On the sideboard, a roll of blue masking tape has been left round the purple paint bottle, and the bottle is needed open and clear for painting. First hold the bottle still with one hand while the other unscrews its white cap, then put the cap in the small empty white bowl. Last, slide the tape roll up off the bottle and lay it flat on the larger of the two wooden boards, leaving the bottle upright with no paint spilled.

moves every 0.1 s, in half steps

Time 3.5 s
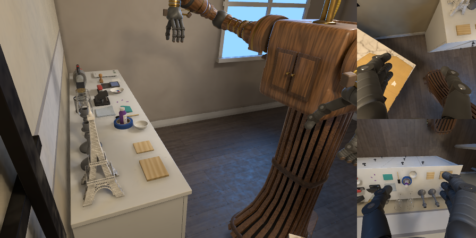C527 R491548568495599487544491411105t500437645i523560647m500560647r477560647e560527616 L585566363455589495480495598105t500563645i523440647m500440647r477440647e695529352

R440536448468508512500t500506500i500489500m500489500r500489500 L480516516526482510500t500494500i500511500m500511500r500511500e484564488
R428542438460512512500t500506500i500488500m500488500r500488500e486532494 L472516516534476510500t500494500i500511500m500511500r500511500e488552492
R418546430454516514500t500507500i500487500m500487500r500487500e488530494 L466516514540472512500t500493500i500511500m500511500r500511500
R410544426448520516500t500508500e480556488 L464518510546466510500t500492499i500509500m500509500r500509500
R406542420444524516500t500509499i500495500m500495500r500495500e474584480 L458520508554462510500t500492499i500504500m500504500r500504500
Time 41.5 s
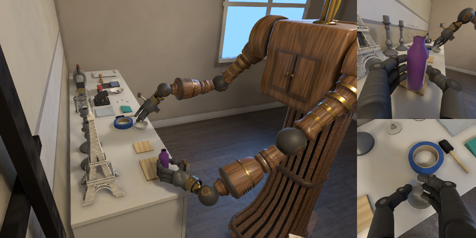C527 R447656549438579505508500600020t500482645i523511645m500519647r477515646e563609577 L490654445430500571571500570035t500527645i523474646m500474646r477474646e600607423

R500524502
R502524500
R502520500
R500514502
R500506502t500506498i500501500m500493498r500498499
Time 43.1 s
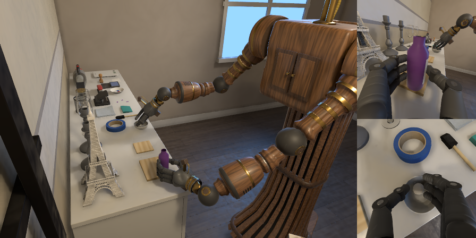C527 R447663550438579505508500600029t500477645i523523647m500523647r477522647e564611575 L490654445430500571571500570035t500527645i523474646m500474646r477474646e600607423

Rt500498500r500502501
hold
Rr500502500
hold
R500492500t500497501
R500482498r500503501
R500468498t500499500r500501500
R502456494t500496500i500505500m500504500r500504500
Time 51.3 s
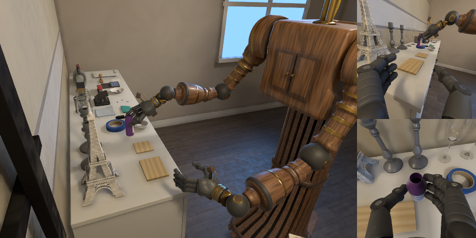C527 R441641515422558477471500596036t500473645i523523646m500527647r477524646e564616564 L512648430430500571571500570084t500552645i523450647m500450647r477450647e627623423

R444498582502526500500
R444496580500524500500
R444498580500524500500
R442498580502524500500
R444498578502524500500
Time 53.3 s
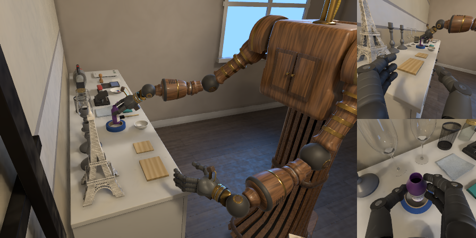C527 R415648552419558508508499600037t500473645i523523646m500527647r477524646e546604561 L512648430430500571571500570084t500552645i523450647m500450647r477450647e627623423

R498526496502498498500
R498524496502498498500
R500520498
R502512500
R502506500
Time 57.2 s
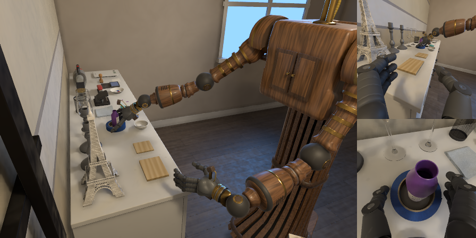C527 R412666551424564507497485599122t500429645i523569647m500569647r477569647e537598550 L512648430430500571571500570084t500552645i523450647m500450647r477450647e627623423

Rt500513500i500489500m500488500r500488500
Rt500512500i500489500m500488500
Rt500509500i500489500m500489500r500489500
Rt500499500i500496500m500496500r500501500
Rt500493500i500496500m500496500
Rt500501501i500499500m500498500r500497500
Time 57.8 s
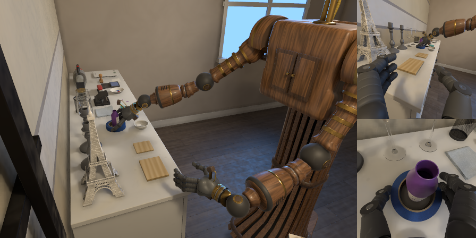C527 R412666551424564507497485599101t500437645i523556647m500556647r477561647e537598549 L512648430430500571571500570084t500552645i523450647m500450647r477450647e627623423

Rt500516502i500491501m500491501r500488501
Rt500531501i500485501m500485501r500481501
Rt500533499i500483500m500483500r500480501
Rt500531498i500486499m500486499r500475500
Rt500526498
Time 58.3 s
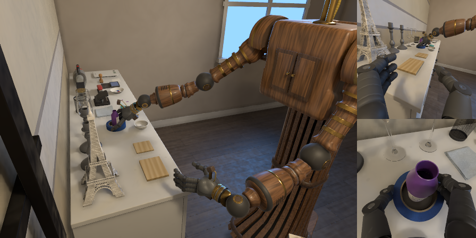C527 R412665551424564507497485599080t500446646i523539647m500544647r477563646e537598549 L512648430430500571571500570084t500552645i523450647m500450647r477450647e627623423

Rt500519499i500499499m500494499r500476501
Rt500511500i500505500m500499500r500479502
R500502500t500507500i500508500m500503500r500481502
Rt500504500i500508500m500506500r500483501
Rt500502500i500506500m500507500r500484501
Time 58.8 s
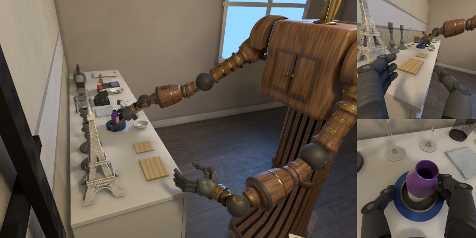C527 R412666551424564508497484599081t500444646i523543647m500543646r477563645e537598549 L512648430430500571571500570084t500552645i523450647m500450647r477450647e627623423

Rt500502500i500505500m500507500r500485501
Rt500502500i500504500r500487501
Rt500503500m500502500
Rt500502500i500502500m500499500r500490501
Ri500502500m500499500
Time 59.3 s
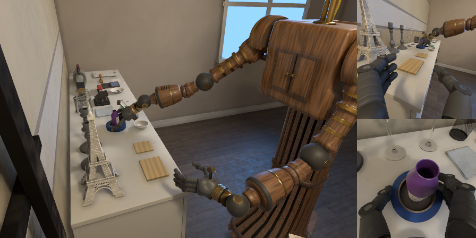C527 R412666551424564507497485599091t500439644i523548647m500549646r477559645e537598549 L512648430430500571571500570084t500552645i523450647m500450647r477450647e627623423

R500490500
R500478500
R500462502
R502448502r500492501
R502436500
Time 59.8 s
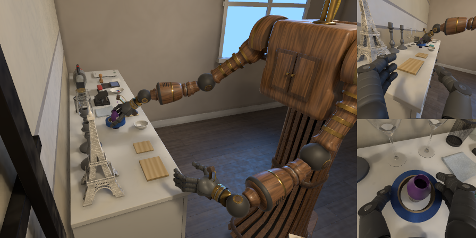C527 R412657551424564507497485599092t500439644i523549647m500548646r477559645e539600553 L512648430430500571571500570084t500552645i523450647m500450647r477450647e627623423

R502432500m500501500
R500430500
R500432500
R500436500
R500444500
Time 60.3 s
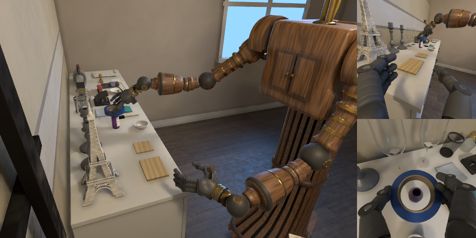C527 R412640551424564508497485599093t500439644i523549647m500549646r477558645e541600560 L512648430430500571571500570084t500552645i523450647m500450647r477450647e627623423

R500458500
R502474500
R500486500
hold
hold
hold
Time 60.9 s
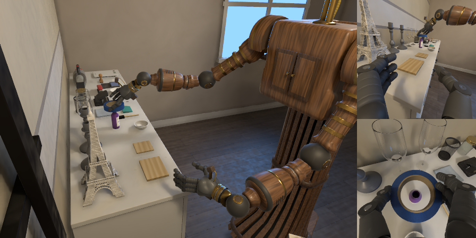C527 R412634551424564507497485599093t500439644i523549647m500549646r477558645e541599561 L512648430430500571571500570084t500552645i523450647m500450647r477450647e627623423

R508498492500498500500
R516496480500494500500
R528494464500492500500
R538492448500488500500
R550494434500484500500
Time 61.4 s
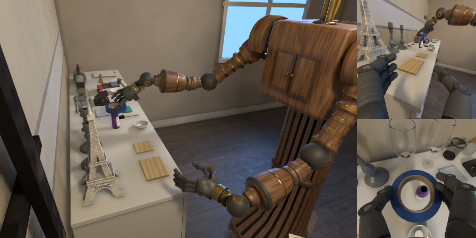C527 R417633543424564503490485598093t500439644i523549647m500549646r477558645e545603562 L512648430430500571571500570084t500552645i523450647m500450647r477450647e627623423

R556496424500482500500
R560502420500480500500
R558508420500480500500
R558514418498480500500
R558518420498480500500
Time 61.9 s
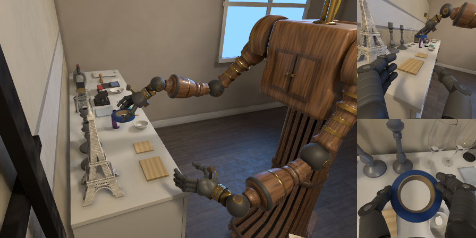C527 R433635521424564489473485595093t500439644i523549647m500549646r477558645e555612560 L512648430430500571571500570084t500552645i523450647m500450647r477450647e627623423

R558520420500482500500
R558520420500482500500
R558522420500480500500
R556520420500480502500
R556520422498480502500
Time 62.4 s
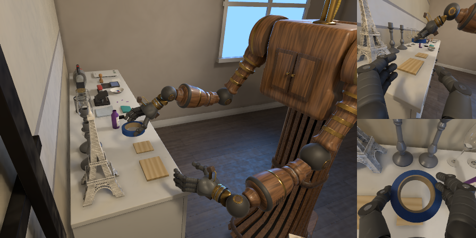C527 R449641498427564475456484589093t500439644i523549647m500549646r477558645e567620550 L512648430430500571571500570084t500552645i523450647m500450647r477450647e627623423

R558520422498480500500
R558522420500482500500
R558522420500482500500
R558520420498480500500
R556520422498480500500
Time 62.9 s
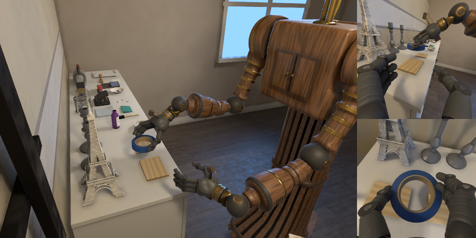C527 R465647475432563462441485579093t500439644i523549647m500549646r477558645e579626537 L512648430430500571571500570084t500552645i523450647m500450647r477450647e627623423

R550524430500484500500
R544526440500486500500
R532524456498488500500
R520522472498492500500
R510516488
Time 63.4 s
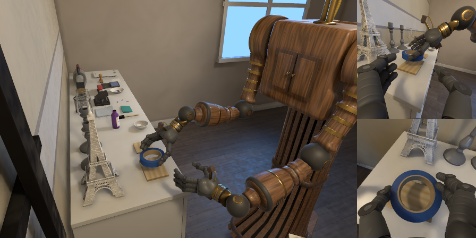C527 R475653461437563454432485572093t500439644i523549647m500549646r477558645e587627527 L512648430430500571571500570084t500552645i523450647m500450647r477450647e627623423

R504510496
R502504500
hold
hold
R500500500
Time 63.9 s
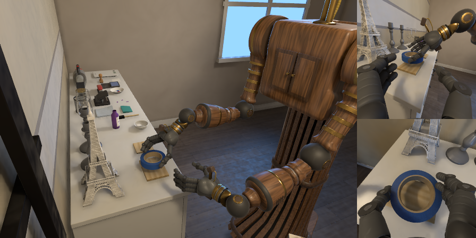C527 R476655460438563453432485571093t500439644i523549647m500549646r477558645e588627527 L512648430430500571571500570084t500552645i523450647m500450647r477450647e627623423

hold
R500504500
R500510500
R500518502
R502524502
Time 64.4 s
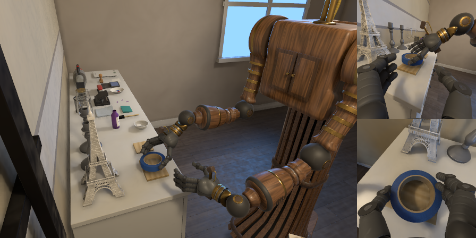C527 R475658460438563453432485571093t500439644i523549647m500549646r477558645e588627527 L512648430430500571571500570084t500552645i523450647m500450647r477450647e627623423

R502524500
R502518500
R500510500500500502500
R500506500t500503501r500495501
R500502500t500501500r500498500
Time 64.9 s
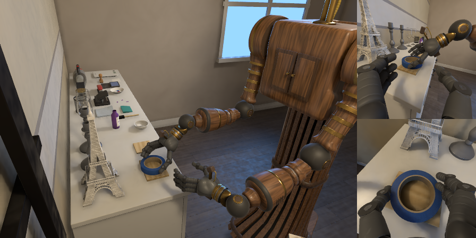C527 R476663460437562453432484571093t500438644i523549647m500549646r477559645e588627527 L512648430430500571571500570084t500552645i523450647m500450647r477450647e627623423

Rt500499500i500501500m500501500r500501500
Rt500498500i500503500m500503500r500502500
Rt500497500i500504500m500504500r500503500
Rt500496500i500505500m500505500r500504500
Rt500492500i500515500m500514500r500510500
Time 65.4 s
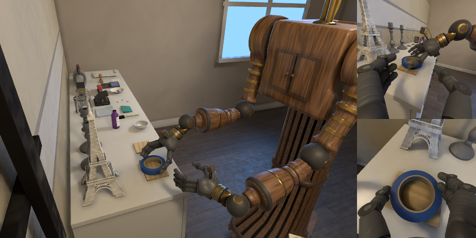C527 R476663460437562453432484571101t500434644i523553647m500553647r477563645e588627527 L512648430430500571571500570084t500552645i523450647m500450647r477450647e627623423

Rt500495500i500514500m500514500r500507501
Rt500497501m500512500r500503501
Rt500500501
hold
hold
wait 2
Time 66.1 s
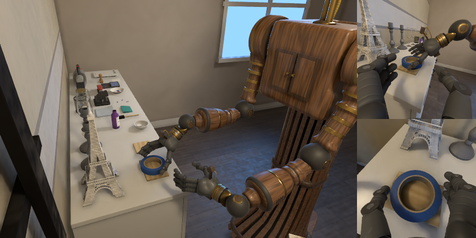C527 R476663460437562453432484571119t500431645i523566647m500567647r477568646e588627527 L512648430430500571571500570084t500552645i523450647m500450647r477450647e627623423

R502492500t500496500i500505500m500504500r500504500
R504482502t500494500i500508500m500507500r500506500
R508468506498502500500m500506500r500506500
R516456512496504498500
R528444522490506496500
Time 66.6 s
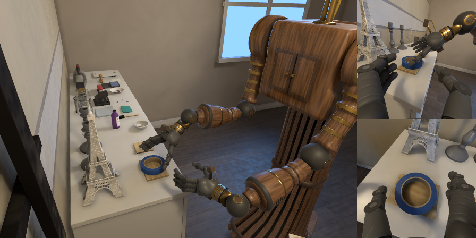C527 R478654462437562453433487573126t500425645i523574647m500574646r477574646e590627528 L512648430430500571571500570084t500552645i523450647m500450647r477450647e627623423

R540438530486510496500
R546444534484512496500
R546454534484512496500
R534468526488508498500
R520480516492504498500
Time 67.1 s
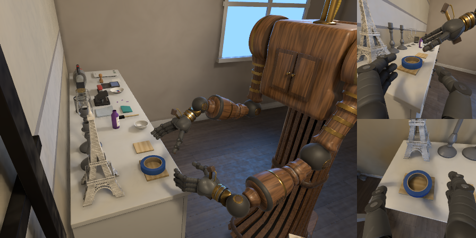C527 R489642470434558451440499580126t500424645i523574647m500574647r477574646e601629536 L512648430430500571571500570084t500552645i523450647m500450647r477450647e627623423

R508490506
hold
R502500500
hold
hold
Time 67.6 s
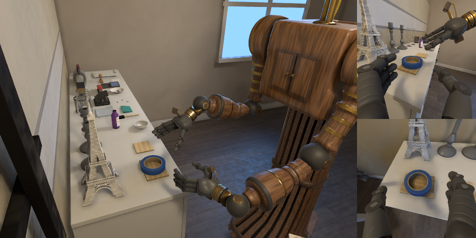C527 R490641470434558451440500580126t500424645i523574647m500574647r477574646e602629537 L512648430430500571571500570084t500552645i523450647m500450647r477450647e627623423

hold
hold
hold
hold
hold
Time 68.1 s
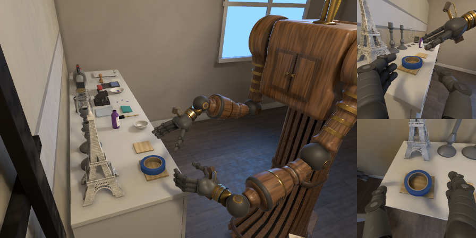C527 R490641470434558451440500580126t500424645i523574647m500574647r477574646e602629537 L512648430430500571571500570084t500552645i523450647m500450647r477450647e627623423

hold
hold
hold
hold
hold
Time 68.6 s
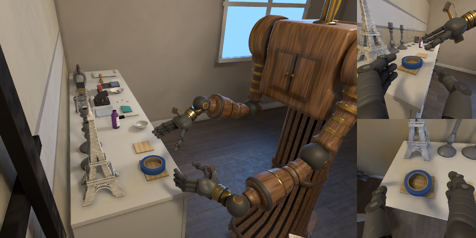C527 R490641470434558451440500580126t500424645i523574647m500574647r477574646e602629537 L512648430430500571571500570084t500552645i523450647m500450647r477450647e627623423

done
